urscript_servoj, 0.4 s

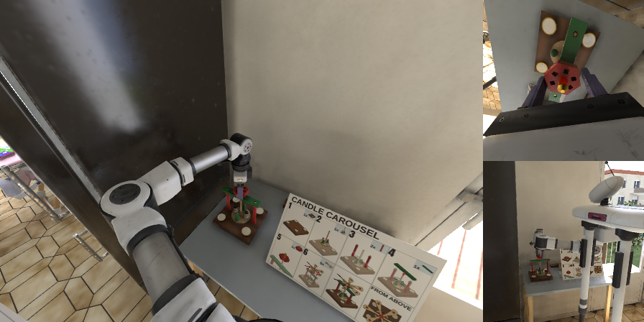R joints -70 97 92 95 83 88 47, 735 202 965, 0 0 -100, 95 30 0, 67. Torso joints 677. Base. Camera 253 29 1485, 77 27 -58, 33 -94 0
servoj([-1.2217, 1.6855, 1.5973, 1.6630, 1.4533, 1.5357, 0.8285])
rq_move(100)
set_torso([0.677])
set_base([0.000, 0.000, 0.0000])

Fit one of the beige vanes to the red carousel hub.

servoj([-1.2222, 1.6971, 1.5853, 1.6611, 1.4410, 1.5464, 0.8297])
rq_move(89)
